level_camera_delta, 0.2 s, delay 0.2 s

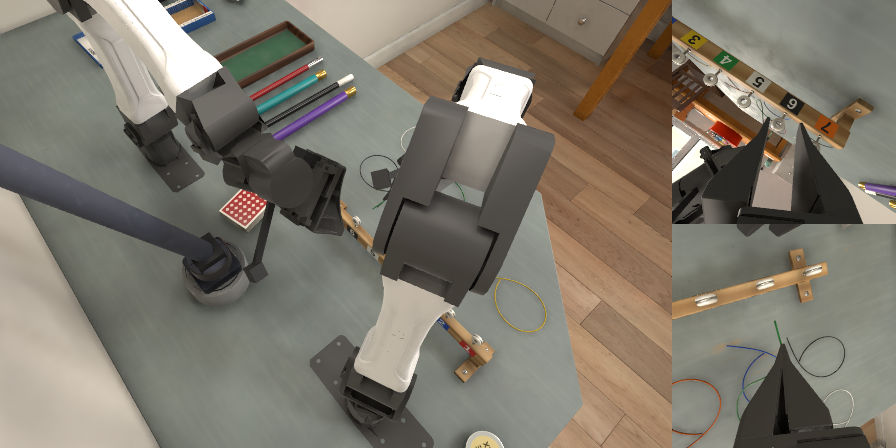R 86 558 380, -40 90 17, -54 -38 75, 0. L -6 561 324, 69 70 18, -60 42 69, 28. Camera 647, 0 86 51, 100 0 0

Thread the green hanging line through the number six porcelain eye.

R496500496500492505500 L500501499501501500500
